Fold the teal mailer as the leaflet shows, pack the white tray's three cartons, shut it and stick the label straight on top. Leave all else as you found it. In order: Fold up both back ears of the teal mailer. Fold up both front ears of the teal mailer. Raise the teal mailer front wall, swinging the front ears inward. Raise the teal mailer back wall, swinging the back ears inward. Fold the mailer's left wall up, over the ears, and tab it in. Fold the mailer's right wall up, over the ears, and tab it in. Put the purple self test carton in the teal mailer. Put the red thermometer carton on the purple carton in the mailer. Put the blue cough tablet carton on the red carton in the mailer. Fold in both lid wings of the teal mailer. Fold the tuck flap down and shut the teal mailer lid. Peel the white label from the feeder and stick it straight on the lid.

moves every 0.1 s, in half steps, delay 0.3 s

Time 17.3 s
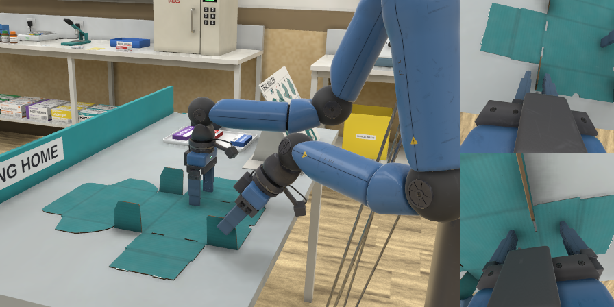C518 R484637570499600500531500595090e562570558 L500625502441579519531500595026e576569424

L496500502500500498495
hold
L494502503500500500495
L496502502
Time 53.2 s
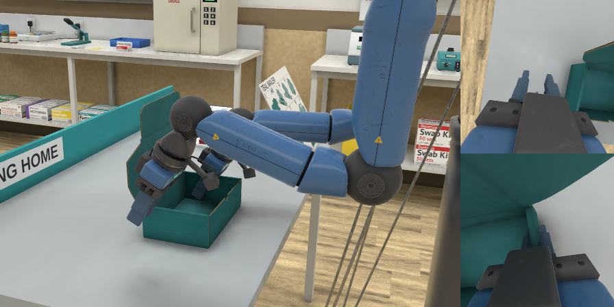C518 R482634567455588514531500595013e587575554 L458609479456589514530500595034e559575450

R510460497
R516434496
R520416498
R526418515
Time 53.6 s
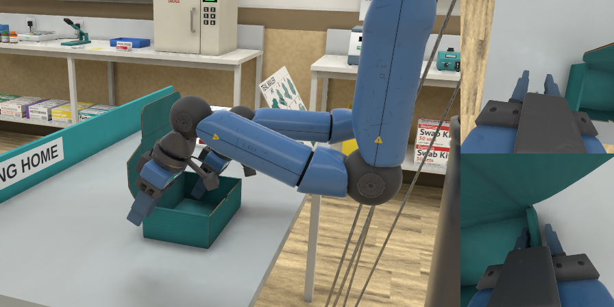C518 R482632567456588514531500595034e588575554 L458609479456589514530500595034e559575450

R532436549
R542456570500500496540
R555470574501496492540
R574484564502488486540
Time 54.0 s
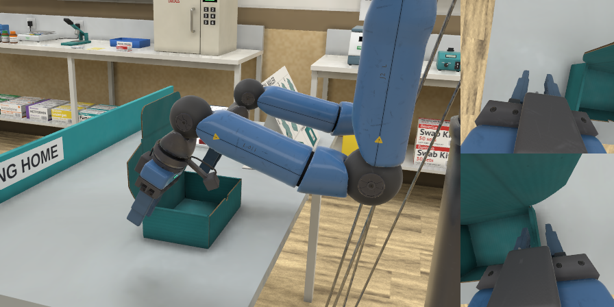C518 R488614569455588514531501595034e592575553 L458609479456589514530500595034e559575450

R600500545505480475540
R617510533506476467538
R622512530506474465500
R623512532504474465500
